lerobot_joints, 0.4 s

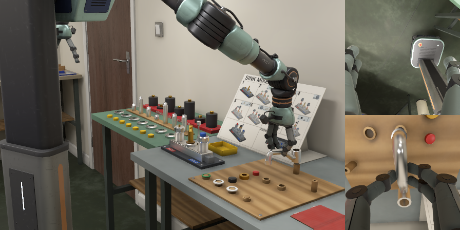R joints -17 57 67 67 -58 -85, 311 -635 97, 7 -1 -100, 46 89 3, 12, tips 0 -16 145, 12 13 147, -12 14 146. L joints -43 141 119 -69 30 -52, 411 361 323, 0 0 -100, 0 -100 0, 126, tips 0 75 145, 12 -74 147, -12 -74 147. Torso joints 944. Base. Camera -973 -981 531, 84 48 -24, 50 -87 0
{"right_j1.pos": -16.7, "right_j2.pos": 57.2, "right_j3.pos": 67.2, "right_j4.pos": 66.8, "right_j5.pos": -58.3, "right_j6.pos": -85.1, "right_grip.pos": 9, "right_thumb_x.pos": 0.0, "right_thumb_y.pos": -15.6, "right_thumb_z.pos": 145.1, "right_index_x.pos": 11.5, "right_index_y.pos": 13.0, "right_index_z.pos": 146.5, "right_middle_x.pos": -11.5, "right_middle_y.pos": 13.5, "right_middle_z.pos": 146.2, "left_j1.pos": -43.0, "left_j2.pos": 140.9, "left_j3.pos": 118.5, "left_j4.pos": -69.4, "left_j5.pos": 29.6, "left_j6.pos": -52.4, "left_grip.pos": 100, "left_thumb_x.pos": 0.0, "left_thumb_y.pos": 75.2, "left_thumb_z.pos": 145.4, "left_index_x.pos": 11.5, "left_index_y.pos": -74.1, "left_index_z.pos": 146.5, "left_middle_x.pos": -11.5, "left_middle_y.pos": -74.1, "left_middle_z.pos": 146.5, "t1.pos": 943.9, "forward.pos": 0.0, "left.pos": 0.0, "turn_left.pos": 0.0}

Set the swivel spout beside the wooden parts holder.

{"right_j1.pos": -15.0, "right_j2.pos": 55.3, "right_j3.pos": 65.8, "right_j4.pos": 64.2, "right_j5.pos": -58.5, "right_j6.pos": -85.5, "right_grip.pos": 0, "right_thumb_x.pos": 0.0, "right_thumb_y.pos": 7.0, "right_thumb_z.pos": 133.5, "right_index_x.pos": 11.5, "right_index_y.pos": -6.0, "right_index_z.pos": 138.5, "right_middle_x.pos": -11.5, "right_middle_y.pos": -3.3, "right_middle_z.pos": 138.5, "left_j1.pos": -43.0, "left_j2.pos": 140.8, "left_j3.pos": 118.5, "left_j4.pos": -69.5, "left_j5.pos": 29.6, "left_j6.pos": -52.3, "left_grip.pos": 100, "left_thumb_x.pos": 0.0, "left_thumb_y.pos": 75.2, "left_thumb_z.pos": 145.4, "left_index_x.pos": 11.5, "left_index_y.pos": -74.1, "left_index_z.pos": 146.5, "left_middle_x.pos": -11.5, "left_middle_y.pos": -74.1, "left_middle_z.pos": 146.5, "t1.pos": 944.0, "forward.pos": 0.1, "left.pos": 0.0, "turn_left.pos": 0.0}
